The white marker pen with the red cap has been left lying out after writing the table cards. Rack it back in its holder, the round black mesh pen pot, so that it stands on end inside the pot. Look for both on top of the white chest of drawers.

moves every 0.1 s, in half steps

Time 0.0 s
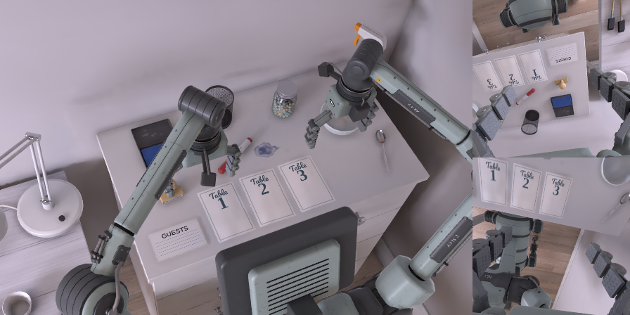C557 R573743424500600500592500540116e640713382 L500737389500600500408500460116e463704318

L500500500500500500460
L506504513500490500460
L514508537500476500460
L522512554500468500500
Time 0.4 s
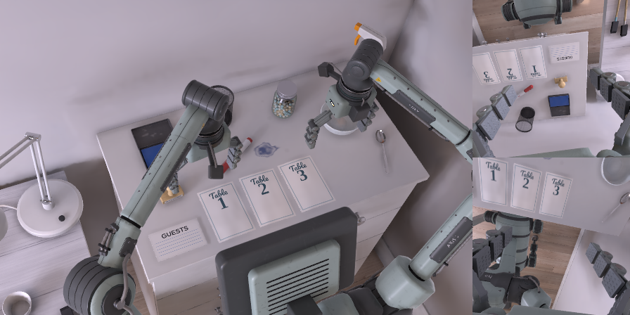C557 R573743424500600500592500540116e640713382 L502738394500600500414500449113e465703321

L525514557500466500500
L524516555500464500460e527504550
L522518557503462500460e526508549
L523520558503464500463e532506544
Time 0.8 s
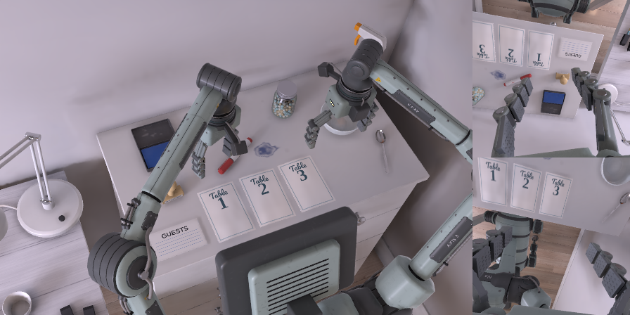C557 R573743424500600500592500540116e640713382 L507742407500600500432500427061e472704331

L524520555500464500500e538506541
L522520554500464500500e538506541
L521524555502464499500e537510540
L522526554502464499500
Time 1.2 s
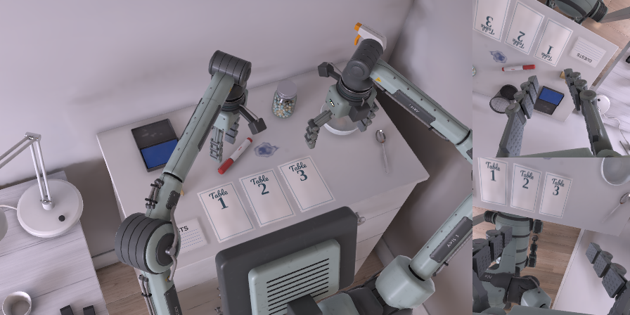C557 R573743424500600500592500540116e640713382 L512747419500600500455500411046e481706341

L522526554501464502500
L521528552501464502500
L521532549502464499500
L520534548502464499500e519528543
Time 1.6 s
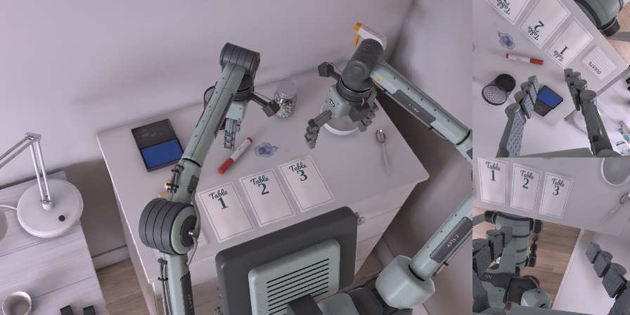C557 R573743424500600500592500540116e640713382 L517753431500600500482500402046e489710351

L519534549503464500500e520530545
L519536549501464502500e520534545
L519540546500464500500e518538545
L519544543502464499500e515538542
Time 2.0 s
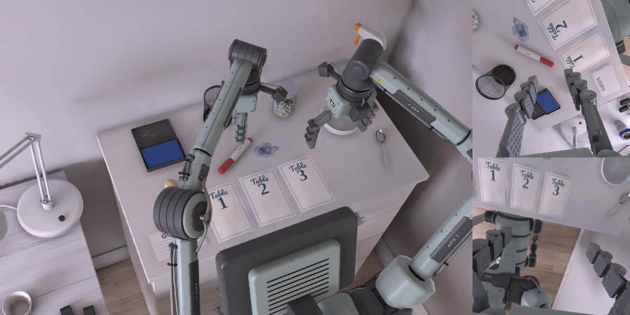C557 R573743424500600500592500540116e640713382 L521762441500600499510499400046e493718362

L518544542502464499500e514540537
L517544540501464502500e517540535
L515548539501464502500e515540534
L515552534502464499500e510538533
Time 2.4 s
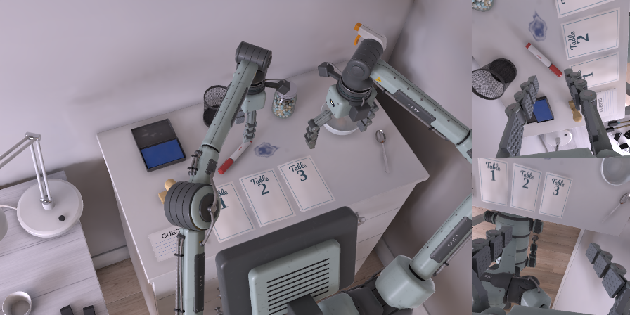C557 R573743424500600500592500540116e640713382 L525773450500600500537500407046e497728371

L513552533502464499500e513538526
L514554530500464500500e513542526
L511556527500464500500e509538524
L510558525500464500500e505536519
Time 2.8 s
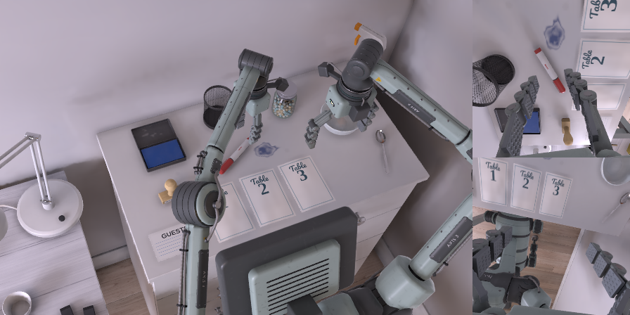C557 R573743424500600500592500540116e640713382 L527783456500600499559499419046e500737377

L507558522501464502500e501534520
L508556519501466502500e501530514
L507550515502470499500
L505534509502478499500
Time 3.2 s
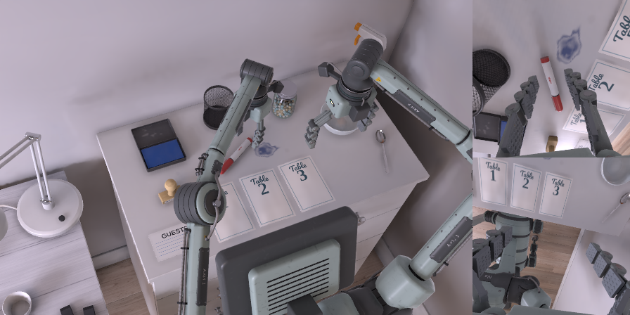C557 R573743424500600500592500540116e640713382 L529797460500600500579500439046e500744381

hold
hold
hold
hold
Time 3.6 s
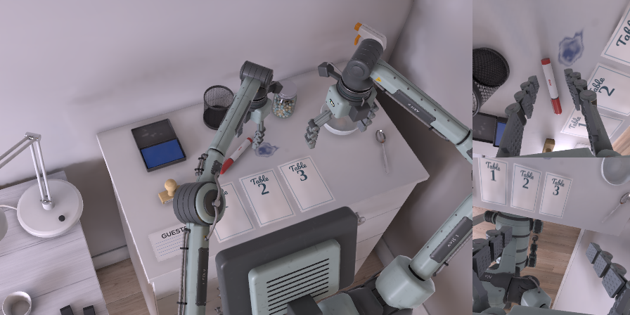C557 R573743424500600500592500540116e640713382 L529797461500600500581500441046e500744381

L500522510
L504542518500500500465e509538518
L504546515e504536515
L499534506
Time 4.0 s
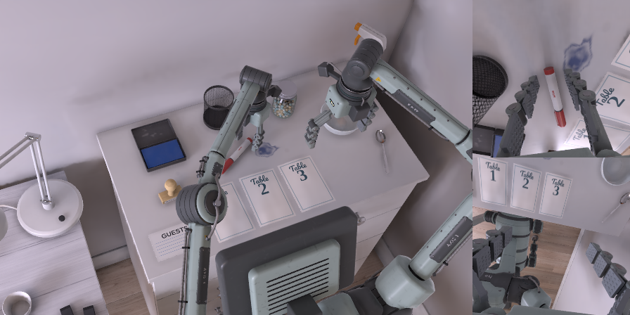C557 R573743425500600500592500540116e639713382 L529805463500600500581500441041e501750383

L500518500
hold
hold
hold
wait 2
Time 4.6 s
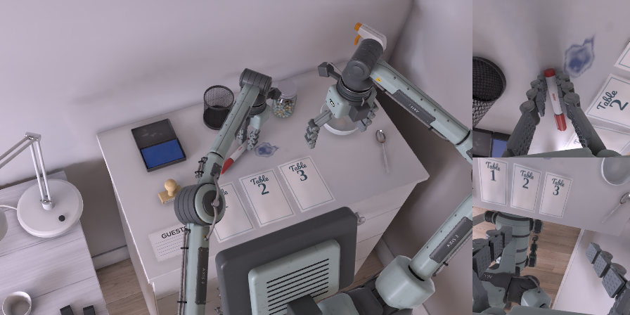C557 R573743424500600500592500540116e639713382 L529807463500600500581500441016e500751383

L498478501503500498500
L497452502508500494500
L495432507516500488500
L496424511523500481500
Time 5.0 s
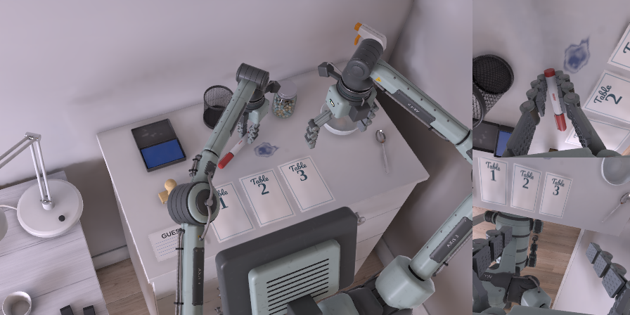C557 R573743424500600500592500540116e639713382 L529800464503600505580500441016e496745381

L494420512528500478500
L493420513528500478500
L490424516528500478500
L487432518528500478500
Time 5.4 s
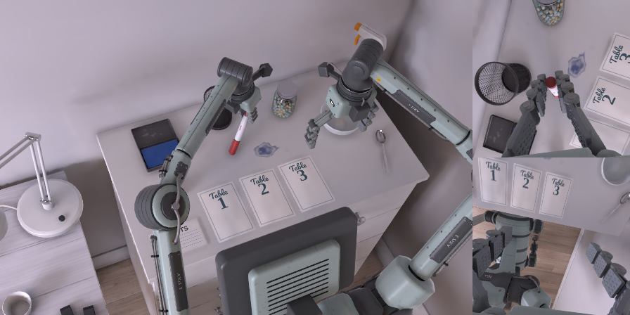C557 R573743424500600500592500540116e639713382 L527780467521594528581500441016e481734373

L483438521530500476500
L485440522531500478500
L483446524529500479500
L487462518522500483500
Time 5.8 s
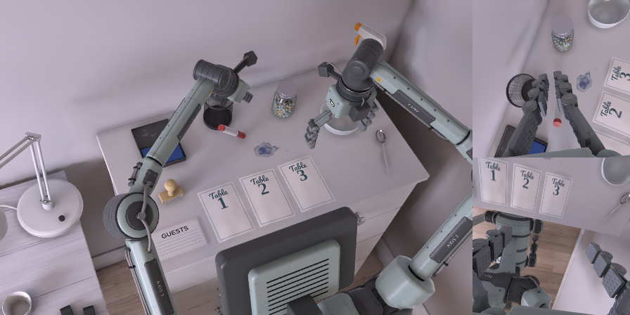C557 R573743424500600500592500540116e639713382 L524767472535580549581500441011e467732366

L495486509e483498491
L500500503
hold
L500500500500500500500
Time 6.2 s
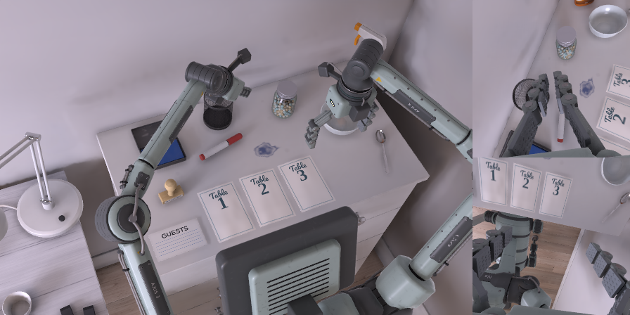C557 R573743424500600500592500540116e640713382 L523765473538576552581500441011e465732365

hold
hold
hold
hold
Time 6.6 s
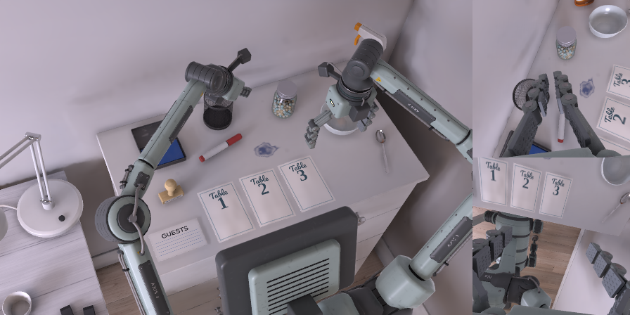C557 R573743424500600500592500540116e640713382 L523765473538576552581500441011e465732365

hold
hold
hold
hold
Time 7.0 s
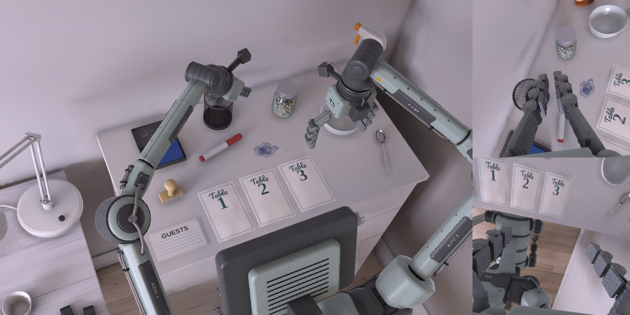C557 R573743424500600500592500540116e640713382 L523765473538576552581500441011e465732365

L498522488492506509524
L495546478484512515500
L497560480479514519500
L496564482479516522500
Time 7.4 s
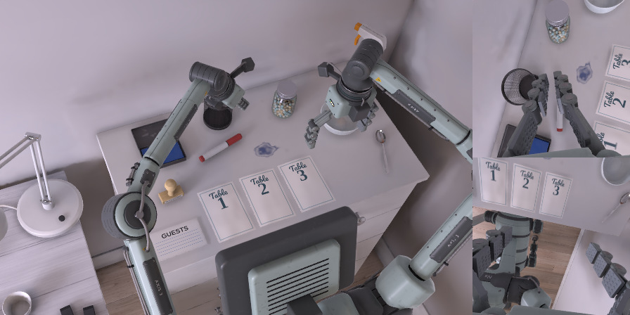C557 R573743424500600500592500540116e640713382 L522775469533586539575501434014e468734367

L499564486479516522500
L497566490479514522500
L497566492479514522500
L499562493478516520500
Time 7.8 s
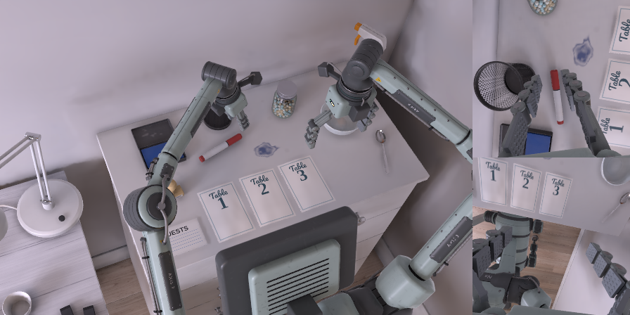C557 R573743424500600500592500540116e640713382 L522790467521596520566501425035e476740375

L501554494481514518500
L499546496487510516500
L499526498492506509500
hold
